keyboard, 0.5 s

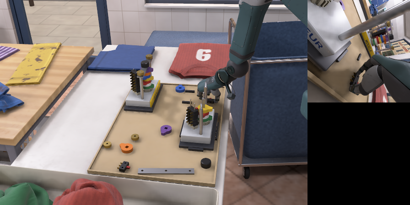R 179 782 1305, 15 90 41, -94 0 34, 21, tips 14 21 125, 15 71 126, 6 43 74. Base. Camera 805, -3 52 86, 100 5 0

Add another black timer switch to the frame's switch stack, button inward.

> w1 k7 e8 j3 x16 thumb 0 5 0 index 0 -4 0 middle 0 0 -5
